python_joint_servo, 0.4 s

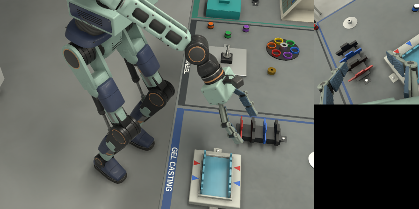R joints 66 63 60 100 94 -23 30, 660 -195 885, 61 7 -79, 11 -99 0, 108. Torso joints 354. Base. Camera 914 -1009 1850, -39 56 -73, 82 57 0
arm.servo_j([1.157, 1.105, 1.050, 1.752, 1.642, -0.402, 0.529])
arm.gripper.move(0.108)
torso.move(0.354)
base.move(0.000, 0.000, 0.000)

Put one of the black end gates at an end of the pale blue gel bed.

arm.servo_j([1.216, 1.294, 1.220, 1.679, 1.884, -0.546, -0.080])
